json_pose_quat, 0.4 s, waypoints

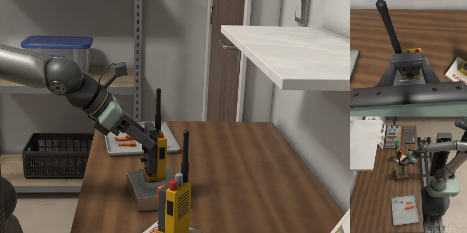R 28 -349 143, 14 -75 -64, -98 -19 0, 51. Base. Camera -979 -330 527, 95 -8 -31, -7 -100 3
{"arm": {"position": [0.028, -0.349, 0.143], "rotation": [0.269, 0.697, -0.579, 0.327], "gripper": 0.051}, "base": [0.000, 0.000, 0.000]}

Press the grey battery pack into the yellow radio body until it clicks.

{"arm": {"position": [0.028, -0.351, 0.136], "rotation": [0.267, 0.698, -0.578, 0.327], "gripper": 0.041}}
